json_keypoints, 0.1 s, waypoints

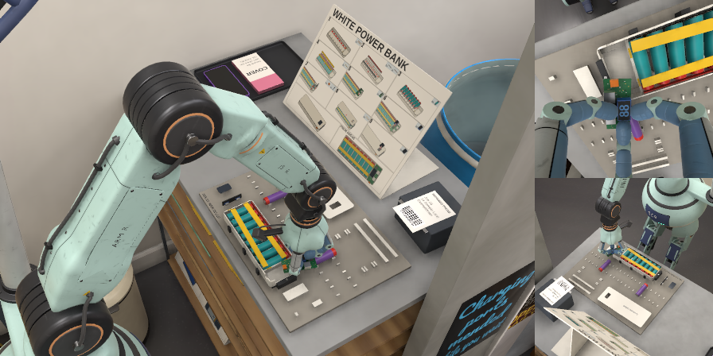R 423 27 58, 1 4 -100, 73 68 3, 15, tips 0 -17 133, 14 9 133, -12 7 132. Base. Camera 40 -531 1062, 32 59 -74, 88 -48 0
{"arm": {"points": [421.6, 22.4, 177.7, 409.8, 15.2, 57.2, 435.7, 39.1, 58.4], "thumb": [0.0, -16.5, 132.8], "index": [14.4, 9.0, 132.6], "middle": [-11.6, 6.5, 131.9]}, "base": [0.0, 0.0, 0.000]}

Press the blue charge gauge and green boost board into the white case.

{"arm": {"points": [461.1, 3.6, 178.0, 456.0, -0.5, 57.7, 475.6, 5.8, 58.5], "thumb": [0.0, -10.1, 128.8], "index": [5.4, 1.9, 125.5], "middle": [-6.6, 4.5, 128.8]}, "base": [-0.5, -0.2, 0.000]}
